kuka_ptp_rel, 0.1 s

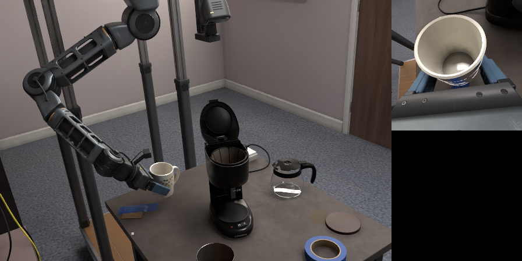R joints 99 71 -133 106 -68 56 -94, 539 -113 95, -7 74 -67, 99 -2 -12, 80. Torso joints 431. Camera 1639 -557 819, -80 44 -41, 52 85 -9

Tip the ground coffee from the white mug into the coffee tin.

PTP_REL {A1 0.77, A2 -0.44, A3 -1.95, A4 0.92, A5 -1.30, A6 0.31, A7 -3.51}
GRIP(69.5)
